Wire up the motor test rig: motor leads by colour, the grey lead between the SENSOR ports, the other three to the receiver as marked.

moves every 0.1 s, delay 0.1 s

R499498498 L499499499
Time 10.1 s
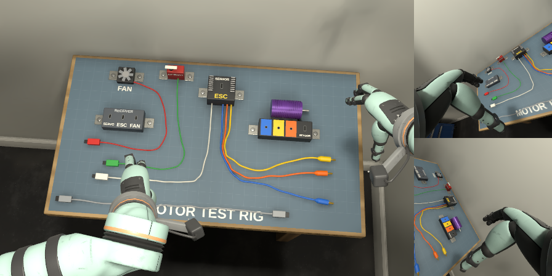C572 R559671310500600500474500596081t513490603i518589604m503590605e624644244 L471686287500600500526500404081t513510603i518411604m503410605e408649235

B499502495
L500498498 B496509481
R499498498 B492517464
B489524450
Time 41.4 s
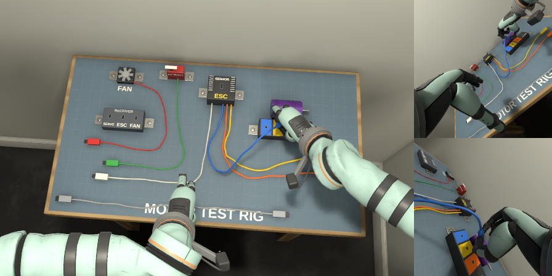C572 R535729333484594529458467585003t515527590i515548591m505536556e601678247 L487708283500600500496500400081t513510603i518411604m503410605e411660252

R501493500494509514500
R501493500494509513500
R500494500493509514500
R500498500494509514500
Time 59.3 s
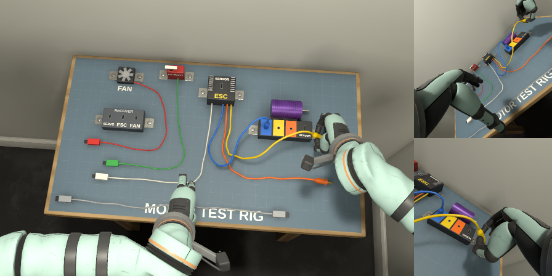C572 R553727325476597509521495598003t515527590i515547592m506537556e608677241 L487708283500600500496500400081t513510603i518411604m503410605e411659252

R489496507504501518500
R489499508504502517500t501505498i501495497m500500499
R489501507504502517500t501504499i501496498
R488503506504501518500
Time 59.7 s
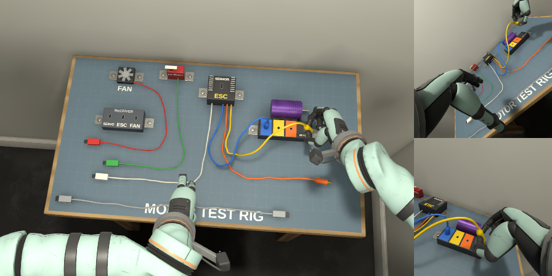C572 R548725329452586516524496597003t515527590i516547592m506538555e610682240 L487708283500600500496500400081t513510603i518411604m503410605e411659252

R489505506504501518500
R490508506504501517500
R491510505505502517500i500496497
R493512503505502518500t500505498i500495497m500500499
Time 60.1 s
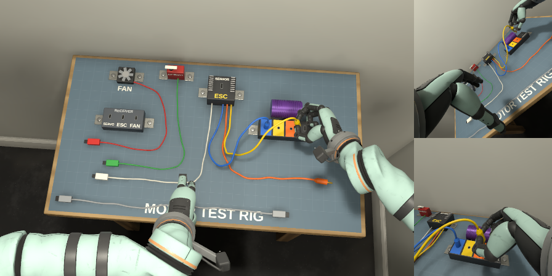C572 R543728332431570521527497596003t515527590i516547592m506537554e612690241 L487708283500600500496500400081t513510603i518411604m503410605e411659252

R495511501504501517500t501506497i501494496
R498506499502500510500
Rt501508497i502493496
Rt500505498i500495497
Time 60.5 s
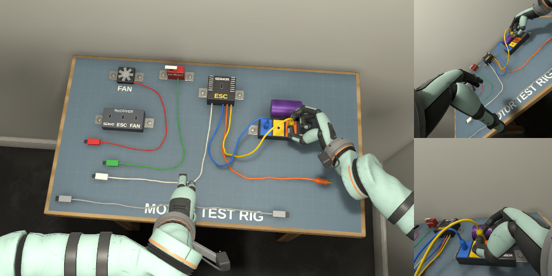C572 R541732334418552525529498596002t515527590i516547592m506537553e614700241 L487708283500600500496500400081t513510603i518411604m503410605e411659252

Rt500503499i500496498
R499499499
Rm500500501
hold
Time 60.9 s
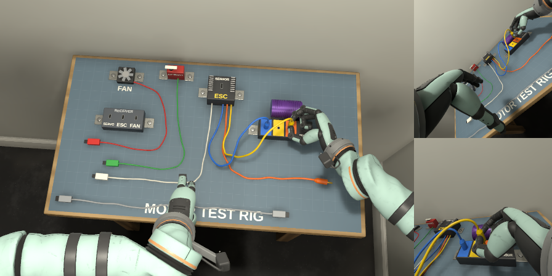C572 R541732334418551526529498596003t515527590i516547592m506537553e614700241 L487708283500600500496500400081t513510603i518411604m503410605e411659252

hold
R494500500500501502500
R489503501500501504500
R487504502500501505500
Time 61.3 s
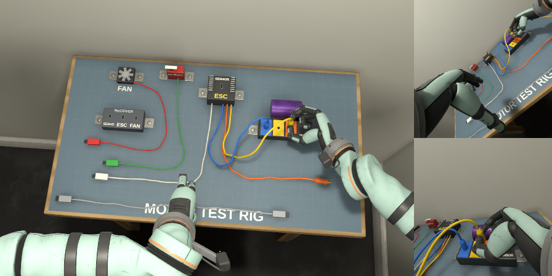C572 R540732334418550526529498596003t515527590i516547592m506537554e614701242 L487708283500600500496500400081t513510603i518411604m503410605e411659252

R489504502499501505500
R493503500
R497502499
R499502498
